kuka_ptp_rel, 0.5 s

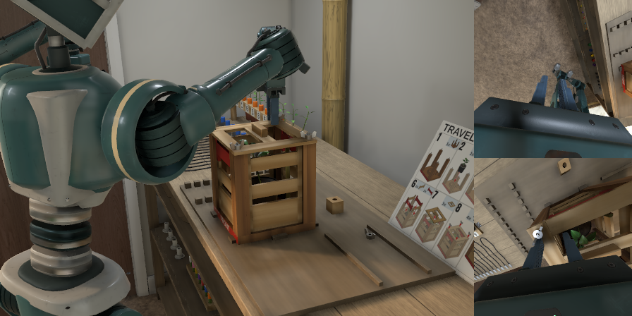R joints 110 13 -111 57 115 -88 85, 583 -106 268, 0 0 -100, -71 -70 0, 38. L joints 127 85 -98 120 109 -113 56, 315 379 328, 0 0 -100, 30 -95 0, 22. Torso joints 470. Base. Camera -555 -861 638, 75 58 -33, 60 -80 -4

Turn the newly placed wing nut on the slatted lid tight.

R: PTP_REL {A1 -3.48, A2 -3.98, A3 0.85, A4 -14.96, A5 -1.22, A6 -3.45, A7 -10.71}
R: GRIP(39.0)
L: PTP_REL {A1 0.06, A2 -0.07, A3 0.05, A4 0.13, A5 0.10, A6 -0.03, A7 0.21}
